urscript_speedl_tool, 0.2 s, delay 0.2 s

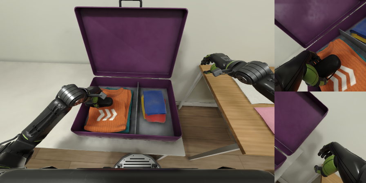R 373 368 456, -2 88 47, -8 -47 88, 34, tips 15 22 125, 21 71 125, 4 71 125, -12 72 122, -27 73 109. L -218 499 321, 1 100 -1, -1 -1 -100, 56, tips 15 -11 125, 21 -82 125, 4 -82 125, -13 -82 121, -27 -79 109. Base. Head 0 52. Camera 674, 0 79 62, 100 0 0

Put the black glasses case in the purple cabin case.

speedl(in_tool([-0.002, 0.000, 0.001, 0.00, 0.00, 0.00]), a=5) # right
rq_move(164) # right
set_thumb([0.000, 0.000, 0.000]) # right
set_index([0.000, 0.000, 0.000]) # right
set_middle([0.000, 0.000, 0.000]) # right
set_ring([0.000, 0.000, 0.000]) # right
set_little([0.000, 0.000, 0.000]) # right
speedl(in_tool([0.120, 0.023, 0.006, 0.03, -0.01, 0.00]), a=5) # left
rq_move(144) # left
set_thumb([0.000, 0.000, 0.000]) # left
set_index([0.000, 0.000, 0.000]) # left
set_middle([0.000, 0.000, 0.000]) # left
set_ring([0.000, 0.000, 0.000]) # left
set_little([0.000, 0.000, 0.000]) # left
set_base([0.000, 0.000, 0.00])
set_head([0.00, 0.00])
